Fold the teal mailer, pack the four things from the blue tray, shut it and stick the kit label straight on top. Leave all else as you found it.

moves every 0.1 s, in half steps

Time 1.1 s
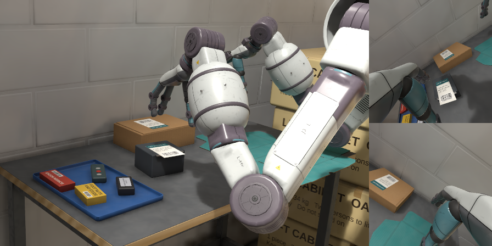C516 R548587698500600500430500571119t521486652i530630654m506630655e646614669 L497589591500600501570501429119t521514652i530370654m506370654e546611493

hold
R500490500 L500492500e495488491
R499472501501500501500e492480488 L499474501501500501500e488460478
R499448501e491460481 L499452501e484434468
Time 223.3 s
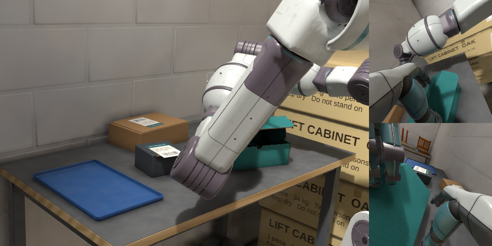C516 R551622672505599485406500466119t521486652i530628654m506630655e644560610 L566595632504599512467512406089t521497653i530387655m506387655e515598510

hold
R501498501503500500500
hold
R500504497 L499504499
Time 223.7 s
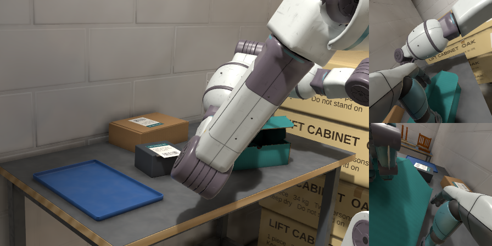C516 R551624671506599486406501466119t521486652i530628654m506630655e643560609 L566595632504599512467513406089t521497653i530387655m506387655e515598510

R502504496 L497510497499500501500
R506508495 L500516494
R507508493 L500520497504502499500
R506502495 L496518504514500495500
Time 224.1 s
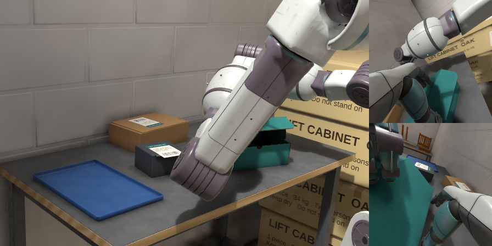C516 R551626670506599486406501466119t521486652i530628654m506630655e645562608 L566597632504599512467513407090t521497653i530387655m506387655e514599508

L491518511516500493500
R500500497 L490518515513500496500
L488518519507500499500
R501502499i500502499 L489520524
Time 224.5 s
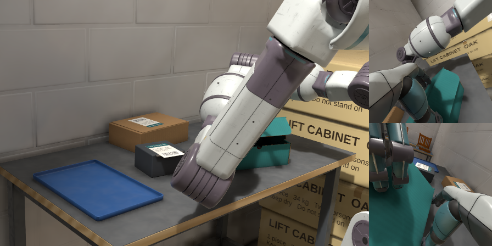C516 R552625669506599486406501466119t521486652i530628654m506630655e645562608 L565600634507598520467521408091t523498653i530387655m506387655e515600503

L491518525497500500500t497498501
R502502496i500503499 L491516525494500503500
Rt502500500 L491514525494502503500t496496501
Ri501505498 L492516521494502503500
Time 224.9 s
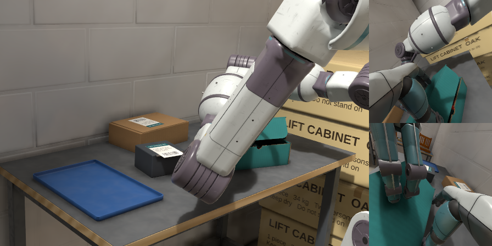C516 R552625669506599486406501466119t519486652i529628654m506630655e646563608 L562604639506598517467518407093t524500654i530387655m506387655e515599508

Rt504500500 L494512514t495494500
hold
Ri502504499 L499502501t494493500
Rt504500500i502505498
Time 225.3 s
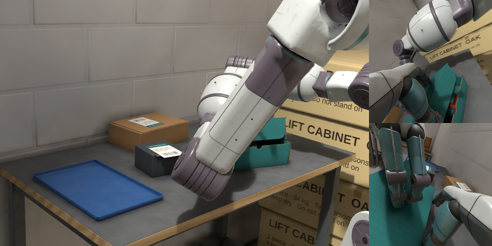C516 R552625669506599486406501466119t520486651i529628654m506630655e646563608 L562605641505599515467516407091t523499653i530387655m506387655e515599509

hold
Rt505500500i502505498 Lt495494500
hold
hold
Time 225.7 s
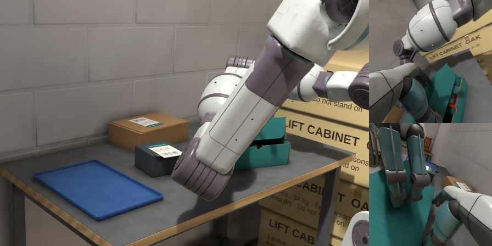C516 R552625669506599486406501466119t520486651i529629654m506630655e646563608 L562605641505599515467516407090t521497653i530387655m506387655e515599509

Rt505501500 Lt495495499
Ri502505498 Lt496495499
Rt506502500 L502512496504502499500
Rt507504501i502506498 L502524490509502497500e510512466
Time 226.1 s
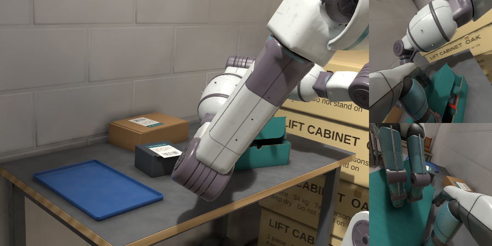C516 R552625669506599486406501466119t521487651i530629654m506630655e646563608 L562605641505599516467516407089t520497653i530387655m506387655e515599509

Rt506505502 L503528486509502497500
Rt507505502i502505498 L502524487509500497500t498496501
Rt505504502 L502520490504500499500
Ri502501499 L503522492500500500500
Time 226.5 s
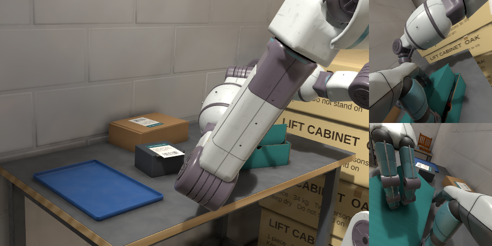C516 R552625669506599486406501466119t523488652i531633652m506630655e646563608 L563611638507598520468522408089t520497653i530386655m506387655e517602501

R497500500t504503501i501500500 L507516493494492503500t499496501
R496500504t504502500i501499500 L512516489490484504500
Rt504502500i500498501 L516514491481478506500t499496500
Rt503501500 L516514493476476506500t500496500i501503500
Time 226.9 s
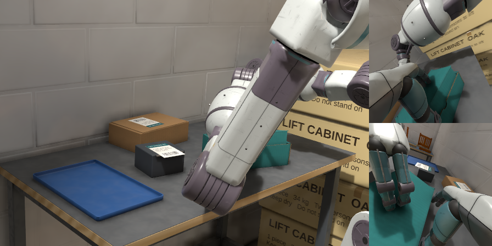C516 R551625670506599486406501465119t525490652i531632652m506630655e645562608 L564614636504599515477516404088t519494654i530385654m506386655e522604502

Rt501501500i499498501 L514512495473480506500t501501500
Rt500501500i499498501 L512512495474484505500t502504500
L507510499479490504500m500502500
L504512499483496502500m500503500
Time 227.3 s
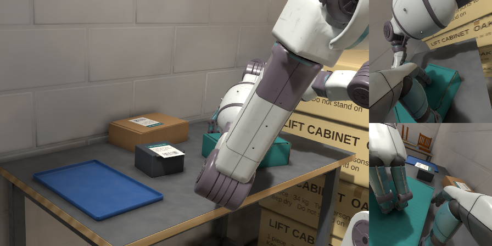C516 R552625670506599486406501466119t525491652i530630653m506630655e645562608 L567616635500600499488499401089t521496654i530388654m506385655e528605510

Rt499500500 L501512501486500502500i500499501
Rt499500500 L500514500489500502500m500503500
Rt498500500 Lm500503500
Rt498496500 L500516497
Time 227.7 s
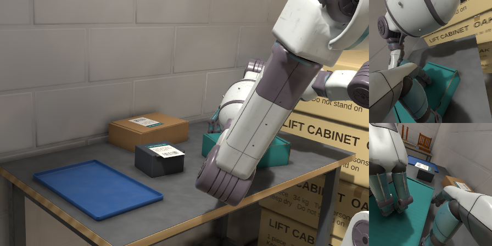C516 R552625670506599486406501466119t523491652i530630654m506630655e645562608 L567616635499600494489494401090t521497654i530387655m506385654e529604513

Rt498495500 Li500500499m500504501
hold
hold
Li500501500
